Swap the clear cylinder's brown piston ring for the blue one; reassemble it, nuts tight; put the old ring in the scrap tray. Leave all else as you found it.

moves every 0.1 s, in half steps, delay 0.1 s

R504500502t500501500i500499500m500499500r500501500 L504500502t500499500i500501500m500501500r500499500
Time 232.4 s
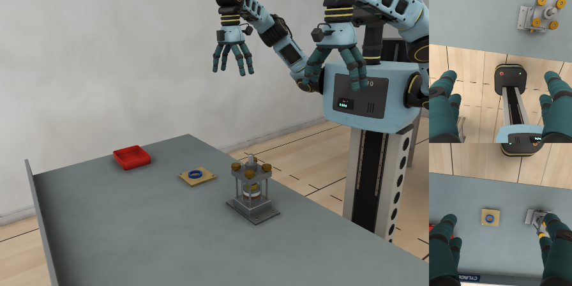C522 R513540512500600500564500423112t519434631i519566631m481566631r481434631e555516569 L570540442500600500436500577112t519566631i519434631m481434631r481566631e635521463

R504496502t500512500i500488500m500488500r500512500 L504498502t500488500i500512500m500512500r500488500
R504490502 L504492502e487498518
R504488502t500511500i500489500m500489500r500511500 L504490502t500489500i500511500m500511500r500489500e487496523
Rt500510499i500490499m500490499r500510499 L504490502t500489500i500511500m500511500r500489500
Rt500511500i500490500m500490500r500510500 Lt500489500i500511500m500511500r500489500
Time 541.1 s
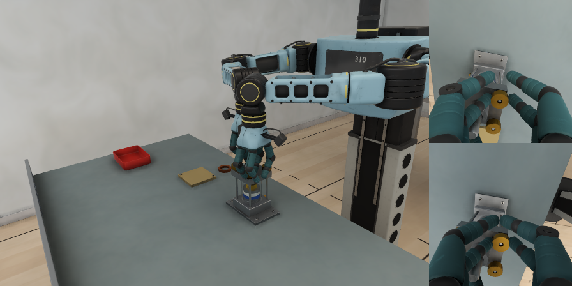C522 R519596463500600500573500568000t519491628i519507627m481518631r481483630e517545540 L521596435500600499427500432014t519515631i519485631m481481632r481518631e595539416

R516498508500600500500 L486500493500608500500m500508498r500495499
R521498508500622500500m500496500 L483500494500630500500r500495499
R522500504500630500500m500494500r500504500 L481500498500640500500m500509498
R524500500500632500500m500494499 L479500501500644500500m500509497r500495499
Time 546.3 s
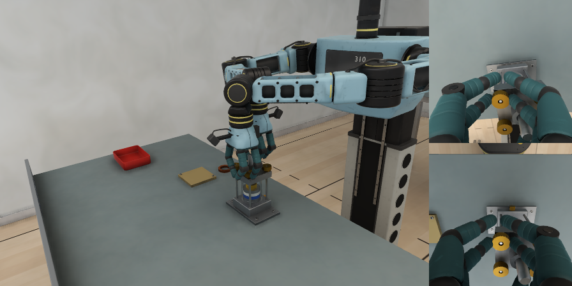C522 R526596462500600500557500418005t519487629i519508627m481519631r481482630e518547538 L514596437500600499455501589004t519512629i519492627m481482631r481518631e589539425

R483498512500364500500r500497501 L522498486502354501500i500490502m500497500r500503500
R482498509500358500500t500497501i500505501m500502500 L525498490502348501500m500497500
R481498507500358500500 L527498495500348500500m500499500
R479498501499358502500 L527498500500346500500
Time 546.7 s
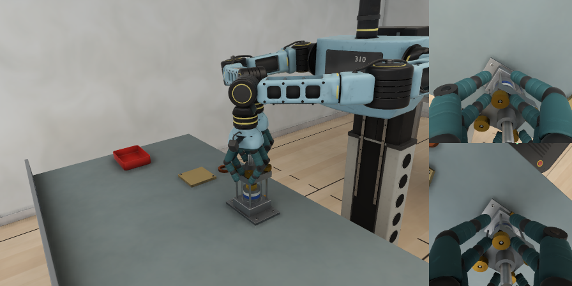C522 R523596464501600500597499474024t519480631i519520630m481522631r481479631e517546540 L516596434500600500406500534025t519521631i519480631m481479631r481521631e592539420

R479500497499356502500m500499500 L526498506500346500500
R482500491499356502500m500499500 L525500512500346500500
Rt500505500i500496500m500495500r500505500 L518500509t500495500i500504500m500505500r500496500
R500500500500488500500 L504500502501488498500
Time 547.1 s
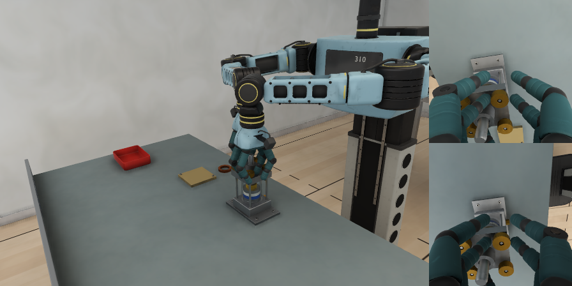C522 R520596463501600500585500552026t519479631i519521631m481522631r481479631e517545540 L520596435499600499413499450026t519521631i519479631m481478631r481522631e595539417

R512498508500566500500i500496500m500495500 L492498494501570498500m500505500r500496500
R517498510500610500500t500501499i500498499m500497499r500503499 L484498492501618498500t500499500i500501500m500502499r500499500
R521500508500628500500t500503498i500494498m500492497r500508497 L480498495500638500500t500498499i500505498m500507497r500495498
R522500504500634500500t500506497i500490496m500487495r500513495e500500500 L480500499500644500500t500495497i500509496m500513495r500490496
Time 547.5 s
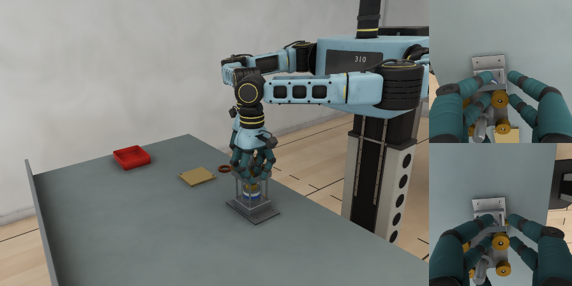C522 R520596464500600500591500541017t519484631i519517631m481519631r481481632e517546540 L519596434500600500407500463018t519517631i519482631m481480632r481519631e594539418

R522498500500636500500r500513495 L480500504499646502500t500494497i500511496m500514495r500488496
R522498495500636500500 L481498507499646502500m500514495
R522498491500636500500 L483498512500646500500i500504499r500489496
R519498487501636498500 L486498515500646500500t500499500
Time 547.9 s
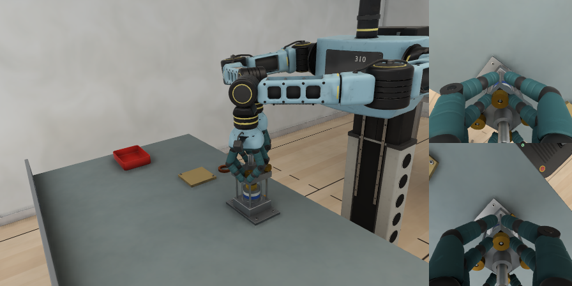C522 R524596464500600500594500467003t519489628i519508627m481519631r481483631e517546540 L516596434500600500409500542003t519511628i519492627m481482631r481518630e592539421

R515498487501612498500t500499500i500501500m500489496r500511496 L490498515500620500500t500500501i500499501m500511496r500490497
R509498491500572500500t500495502i500506502m500494498r500505498 L496498509500576500500t500505502i500494502m500506498r500495498
Rt500491503i500512504m500501500r500498500 Lt500509503i500488504m500499500r500501500
R503498499t500491503i500513504m500502500r500496500 L502498501500514500500t500510502i500487503m500497500r500503500
